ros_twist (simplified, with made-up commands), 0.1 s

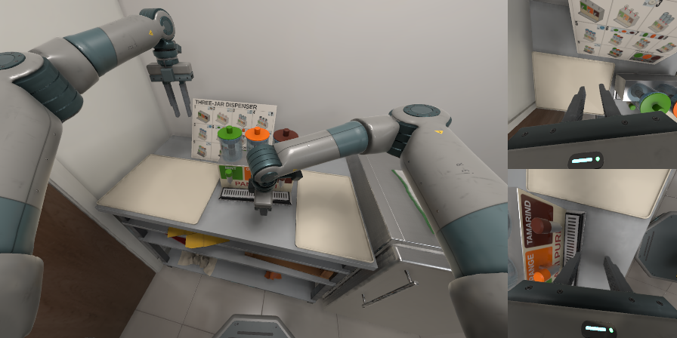R 505 -21 86, 28 -4 -96, -96 5 -28, 57. L 758 298 305, 0 0 -100, 11 -99 0, 34. Base. Head 2 42. Camera 140 4 585, 74 3 -67, 4 -100 0

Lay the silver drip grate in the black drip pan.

right_twist: {linear: {x: -0.101, y: 0.004, z: 0.025}, angular: {x: 0.07, y: 0.18, z: 0.00}}
right_gripper: {position: 0.060}
left_twist: {linear: {x: 0.000, y: 0.000, z: 0.000}, angular: {x: 0.00, y: 0.00, z: 0.00}}
left_gripper: {position: 0.034}
cmd_vel: {linear: {x: 0.000, y: 0.000}, angular: {z: 0.00}}
head: {pan: 0.00, tilt: 0.00}
